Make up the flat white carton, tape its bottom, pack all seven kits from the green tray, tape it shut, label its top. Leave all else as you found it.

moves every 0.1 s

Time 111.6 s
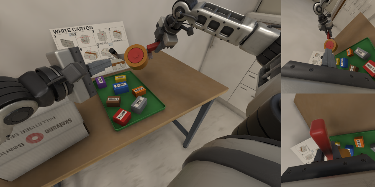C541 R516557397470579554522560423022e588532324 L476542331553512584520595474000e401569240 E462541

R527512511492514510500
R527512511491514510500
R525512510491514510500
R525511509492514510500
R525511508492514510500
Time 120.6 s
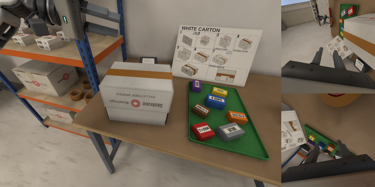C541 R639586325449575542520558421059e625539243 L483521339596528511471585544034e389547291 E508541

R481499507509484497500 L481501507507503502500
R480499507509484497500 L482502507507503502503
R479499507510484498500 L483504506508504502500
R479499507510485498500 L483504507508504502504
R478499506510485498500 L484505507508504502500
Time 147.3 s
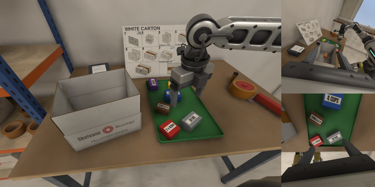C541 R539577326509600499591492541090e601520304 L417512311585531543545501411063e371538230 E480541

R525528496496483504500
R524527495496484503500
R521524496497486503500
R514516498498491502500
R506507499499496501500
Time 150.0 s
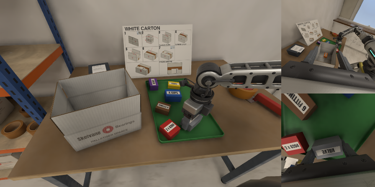C541 R549603324503600496579500562075e610531295 L417512311585531543545500411063e371538230 E480541

R500452499
R500454499
R500472500
R500491500
hold
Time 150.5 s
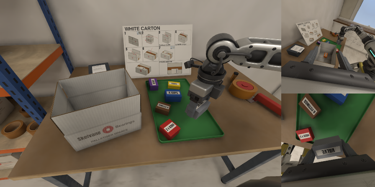C541 R549585324503600496579500562075e611529293 L417512311585531543545501411063e371538230 E480541

R500500500
R499498500500499500500
R496488500500492500500
R491477500501486500500
R484470500501483499500
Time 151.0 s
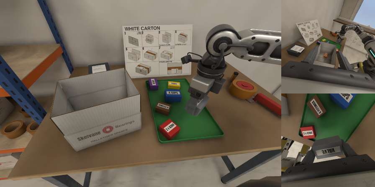C541 R546579324504600497569499572075e610527294 L417512311585531543545501411063e371538230 E480541

R476468500500482499500e483480519
R468468500500482500500e475475523
R463469500500482500500e470473524
R458471501500483500500
R456473501500484500500
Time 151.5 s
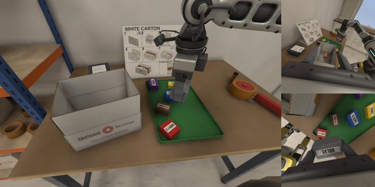C541 R527563324505600499542499591075e596515307 L417512311585531543545501411063e371538230 E480541

R454476502500484500500
R452479503500484500500
R451483503499485500500
R450487503500485500500e453485513
R449491504500485501500e452488510
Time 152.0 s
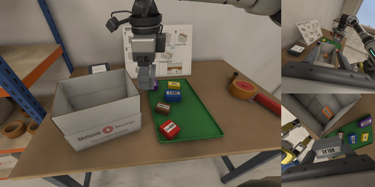C541 R500553326506600500513499599075e571505317 L417512311585531543545501411063e371538230 E480541

R449495505500485501500e451493508
R449500506500484501500
R450505506500483501500
R454511506500482500500
R460516506501482501500
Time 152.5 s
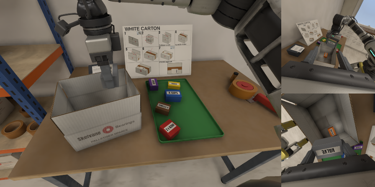C541 R474555329506600501481501598075e544505320 L417512311585531543545501411063e372538230 E480541

R470521506501483501500
R481526505500484501500
R491535503500490501500
R497542502
R500545501
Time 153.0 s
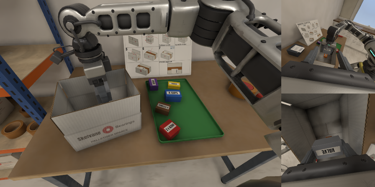C541 R466574330504600502463500593075e536514322 L417512311585531543545501411063e371538230 E480541

R500544501
R500544500
R500544500e496519503
R501542500e495518502
R500538500e495517501
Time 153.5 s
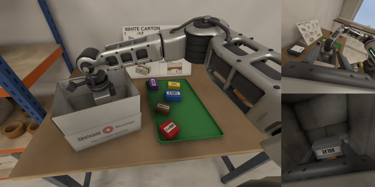C541 R466598330505600502463500593075e534525324 L417512311585531543545501411063e371538230 E480541

R500531500
R500522500500500500510
R500511500500500500503
R500504500501500500504
hold
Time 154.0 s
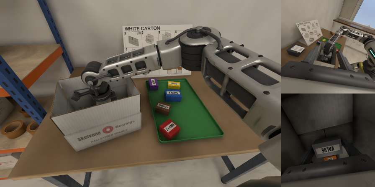C541 R466606330505600503463499593089e533530325 L417512311585531543545501411063e371538230 E480541

R500500500500500500500
hold
hold
hold
R501498500
R500495500
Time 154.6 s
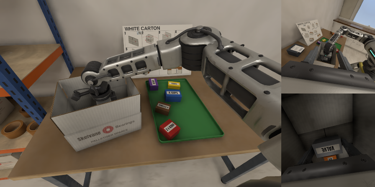C541 R466605331505600502463499593089e533530325 L417512311585531543545501411063e371538230 E480541

R500482500
R500467499
R500458500
R500455500
R500454500
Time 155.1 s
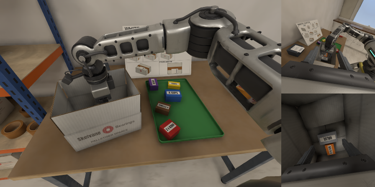C541 R466588330504600503464499593089e535522324 L417512311585531543545501411063e371538230 E480541

R500453500
R500453500
R501455500500501500500
R503465501500507500500
R506475504501513501500
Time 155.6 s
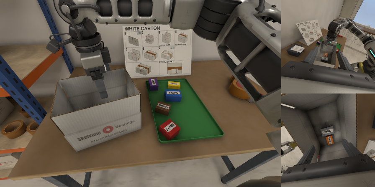C541 R467563331504600503470499595089e536511322 L417512311585531543545501411063e371538230 E480541

R509481507502517501500
R511483508502518501497
R514484510502519501500
R517486512502519502500
R520487514502518502500e519490498
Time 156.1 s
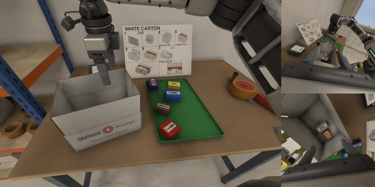C541 R475554336502600505505495600086e543506321 L417512311585531543545501411063e371538230 E480541

R522489515501518502500
R524491517501518502500
R525493518502518501500
R526495519502518501497
R527497519502518502500
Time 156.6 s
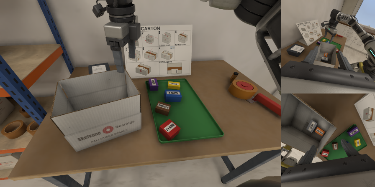C541 R488550346501600508538493592083e555503320 L417512311585531543545501411063e371538230 E480541

R529500520502518502500
R529503521502518502500
R529506522501518501500
R530509522501519501500
R530511522502519502497
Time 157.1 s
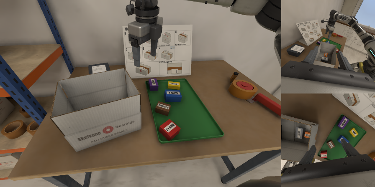C541 R505553357501599510568492573083e567506319 L417512311585531543545501411063e371538230 E480541

R530513522502518502500e520505496
R530516522502518502500
R529517522503518502500
R529520522503518502500
R529522522502518502500
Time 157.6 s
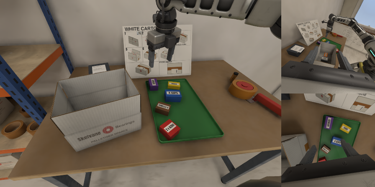C541 R521563369501599514589493545080e576511317 L417512311585531543545501411063e371538230 E480541

R529524521502518502500
R528525521503518502500
R527525521503518502500
R526526520502518503500
R525527519502518503500
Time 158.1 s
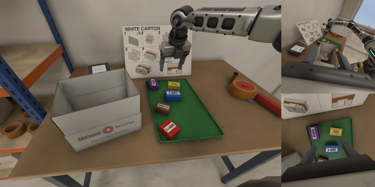C541 R536577380502598517599496512080e582518317 L417512311585531543545501411063e371538230 E480541

R524528519503518503500
R522526517503517503500
R520523515503516502500
R513515510502510501500
R505507505501504501500
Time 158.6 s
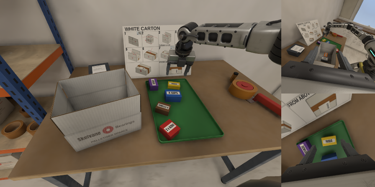C541 R545588388503598521599500486080e584524317 L417512311585531543545501411063e371538230 E480541

hold
hold
R500499500500500500500
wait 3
R500524500500502500500e496505503
R500546500500504499500
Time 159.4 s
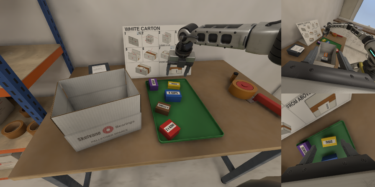C541 R546592388503598521599501485080e584525318 L417512311585531543545501411063e371538230 E480541

R500547499499503499500
R500532499
R500516500
hold
R500500500
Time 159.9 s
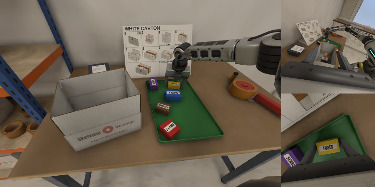C541 R546607388504598520598500482080e581531319 L417512311585531543545501411063e371538230 E480541

R500499500500500500488
hold
R500500500
hold
R500500500500500500488
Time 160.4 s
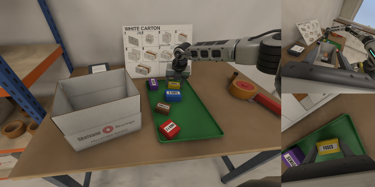C541 R546607388504598520598500482068e581531319 L417512311585531543545501411063e371538230 E480541

hold
hold
R500499500
R500495500
R500479500501500500490
R500462500
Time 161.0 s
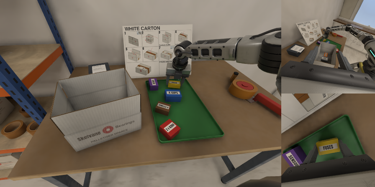C541 R546605388504598520598499482064e582529319 L417512311585531543545500411063e371538230 E480541

R500452499
R500455499
R500472500
R500491500499500500500
R500500500
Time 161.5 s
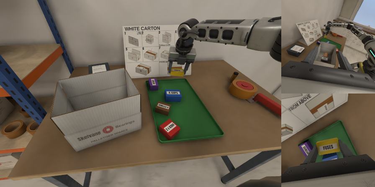C541 R546585388504598521598500482064e584523317 L417512311585531543545501411063e371538230 E480541

hold
R499499500500499500500
R498495499500492500500
R496490498500485499500
R493487495500482498500
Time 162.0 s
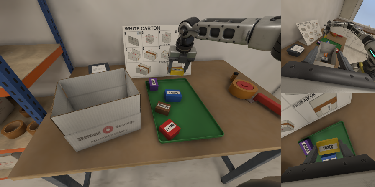C541 R545583387502598521600499493064e584522317 L417512311585531543545501411063e371538230 E480541

R490485492500481498500
R487484490500481499500e503490496
R484483488500482499500e501489497
R480483485501482499500
R478483484501481499500
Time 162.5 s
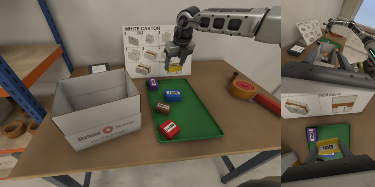C541 R537575381498598522596496528064e585518315 L417512311585531543545501411063e371538230 E480541

R476481482500481499500
R473482480500481498500
R470482478500481498500
R468482477500481499500
R467483476500482499500
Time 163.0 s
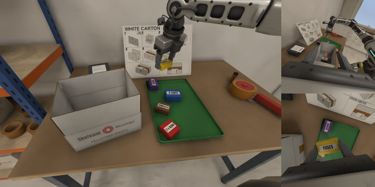C541 R522565370493598521579493560064e583514315 L417512311585531543545501411063e371538230 E480541

R465483474500482499500
R462484473499481499500
R461486473499481499500e480487504
R460488472499481499500
R459489471499481499500
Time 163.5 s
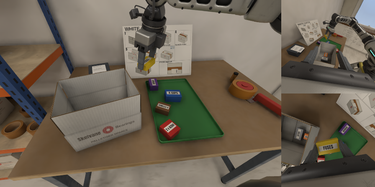C541 R503557357489598517556492582064e573508317 L417512311585531543545501411063e371538230 E480541

R458491471499481500500
R457493472499482500500
R458495472499482500500
R458498473498481501500
R460501474498481501500
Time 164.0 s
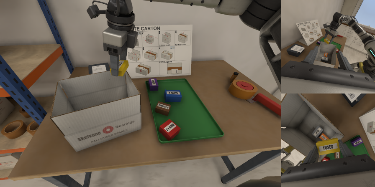C541 R478553340484598509520494598064e557506320 L417512311585531543545501411063e371538230 E480541

R461503475498481501500
R464505477498482502500e472503501
R467508480497482503500e475505501
R472511483497482503500
R477513485497481503500
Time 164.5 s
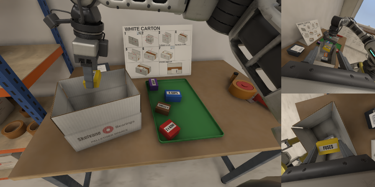C541 R459557329480598499486498599064e542508322 L417512311585531543545501411063e371538230 E480541

R483516489498482504500
R488520493498484504500
R494530496498490503500
R498540499
R501544500
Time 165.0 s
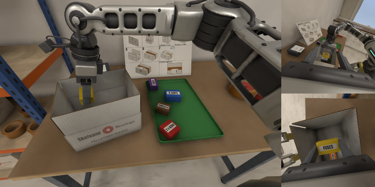C541 R453569325476597490463500593064e539519324 L417512311585531543545501411063e371538230 E480541

R501545500
R500545500
R500544501
R500542501
R500539500
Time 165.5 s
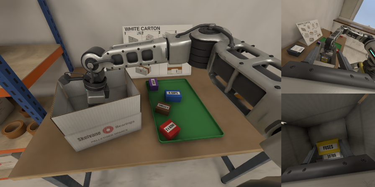C541 R454595325476597490463501593064e538531326 L417512311585531543545501411063e371538230 E480541

R500531500
R500522500501500500510
R500511500501500500504e497501500
R500504500500500500505
hold
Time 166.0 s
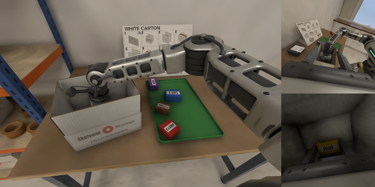C541 R454605325476597491463500593079e537535326 L417512311585531543545500411063e371538230 E480541

hold
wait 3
R500499500
R500495500
R500481500
R500467500
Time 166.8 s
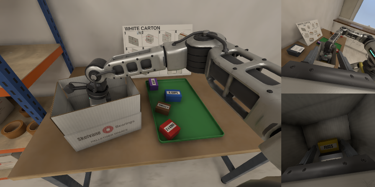C541 R454600325476597491463500593079e537533326 L417512311585531543545501411063e371538230 E480541

R500458500
R500455500
R500454499
R500454499
R500454500
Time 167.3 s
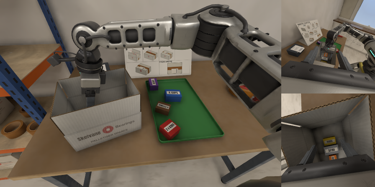C541 R454575325476597491463500593079e539521325 L417512311585531543545501411063e371538230 E480541

R500456500500501499500
R500472500498508499500
R501489501496515499500
R502496503496518499500
R502495503496518498500
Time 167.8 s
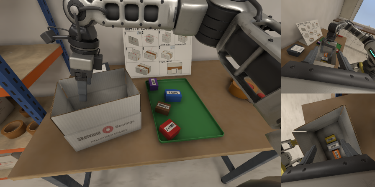C541 R454564326475597491481504598079e539515323 L417512311585531543545500411063e371538230 E480541

R503495503496518498500
R505495504496518499500e505492499
R506494505496518499500e508490498
R506492506496519499500e506491498
R507493507495519499500e506495499
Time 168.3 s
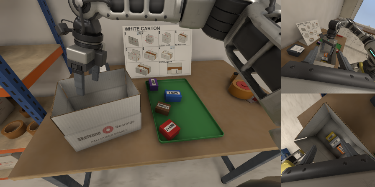C541 R457561328475596492516512598079e542511322 L417512311585531543545501411063e371538230 E480541

R508492507496518499500e508495499
R509492508496518498500
R509492508495518498500
R509492509495518499500
R510493510496518499503
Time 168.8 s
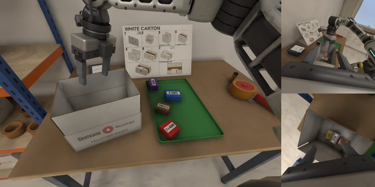C541 R462557333474596492552520583079e546508322 L417512311585531543545501411063e371538230 E480541

R511493510496518499500
R511493510496518499500
R512493511496518499500
R513494512496518499500
R513495513495518499500
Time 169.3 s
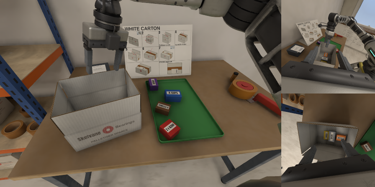C541 R469553339474596494577525559082e551506321 L417512311585531543545501411063e371538230 E480541

R513496513495518499500
R513496513496518499500
R514497513496518499500
R514498513495518499500
R515499514495518499500
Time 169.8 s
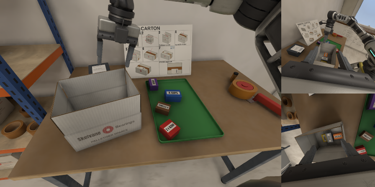C541 R476551346473596494592528527082e556506321 L417512311585531543545501411063e371538230 E480541

R515500515495518499500
R515501515496518499500
R515503515496518499500
R515504515496518499500
R515505515495518499500e507499498
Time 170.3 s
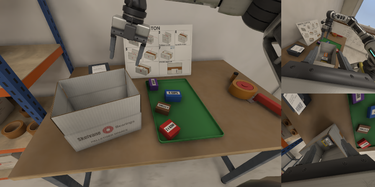C541 R484553354473596495596527492082e561506320 L417512311585531543545501411063e371538230 E480541

R515506516495518500503
R515506516495518500500
R516508516495518499500
R516510516495518499500
R515512516496518499500
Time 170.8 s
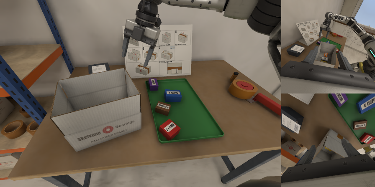C541 R492556362472596495589524460085e564508320 L417512311585531543545501411063e371538230 E480541

R515513516496518500500
R515514516495518500500
R515515516495518500500
R515516516495518499500
R515518516495518499500
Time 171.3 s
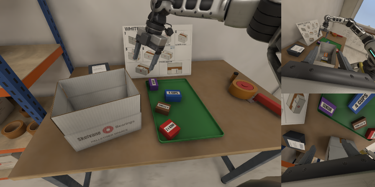C541 R501565372471596496567517428085e566512321 L417512311585531543545501411063e371538230 E480541

R514518516495518500500
R514520516495518500500
R514521516495518500500
R514521515495518500500
R513521515495518500500
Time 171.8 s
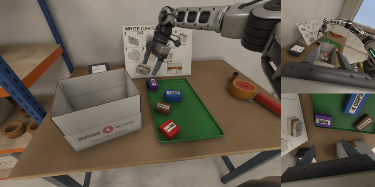C541 R509576380470595497539509408085e567517323 L417512311585531543545501411063e371538230 E480541

R513522515495518500500
R512523514495518500500
R512522513495518500500
R510519511496516500500
R506513508497510499500
